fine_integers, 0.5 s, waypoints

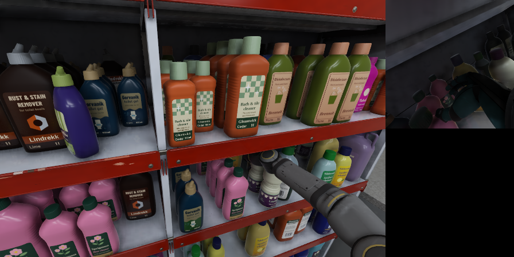R 626 -72 1236, 54 80 -28, 82 -57 -3, 41, tips 13 12 104, 20 66 105, 6 65 106. Base. Head -7 24. Camera 31 146 1593, 91 -12 -41, -13 -99 0
62598,-7213,123642,-19025,-9753,-13994,4093,1256,1205,10448,1991,6570,10530,568,6548,10567,0,0,0,-1264,4200

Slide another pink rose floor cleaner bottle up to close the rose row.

67976,-2990,124387,-17691,-10222,-13645,4021,1244,1252,10445,1989,6628,10529,569,6534,10565,1,0,-2,-1236,4209
